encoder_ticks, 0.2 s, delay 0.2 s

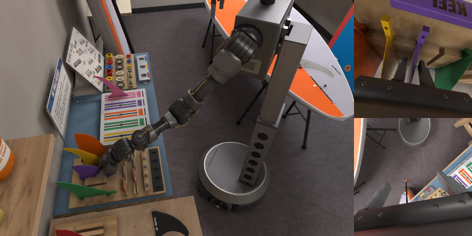R joints 139 18 -89 135 -63 43 -142, 302 -96 507, 0 0 -100, 0 100 0, 110. L joints 29 19 66 56 -6 -48 -30, 511 765 45, 54 41 -73, -60 80 0, 26. Torso joints 925. Base. Camera -126 1166 1105, 32 -60 -73, -89 -46 -1
3632,2258,1031,3582,1332,2538,428,110,2382,2266,2804,2683,1983,1499,1704,26,925,0,0,2048

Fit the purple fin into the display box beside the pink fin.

3632,2258,1031,3582,1332,2538,428,110,2381,2266,2804,2684,1983,1499,1704,0,925,0,0,2048
